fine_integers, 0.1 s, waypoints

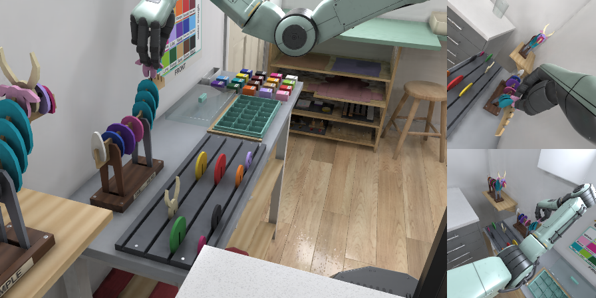R 742 102 264, 12 5 -99, 9 99 6, 1, tips 20 46 149, 31 66 150, 9 66 150, -13 52 67. Base. Camera 343 1002 580, 21 -84 -50, -97 -26 3
74176,10228,26446,1349,30230,856,138,1966,4586,14880,3117,6633,14995,855,6635,14995,-1337,5208,6694,0,0,0

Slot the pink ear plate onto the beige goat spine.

74165,10226,24532,1346,30243,858,0,2166,5586,14480,3002,6109,14811,796,6162,14822,-1335,5217,6697,62,-1,3
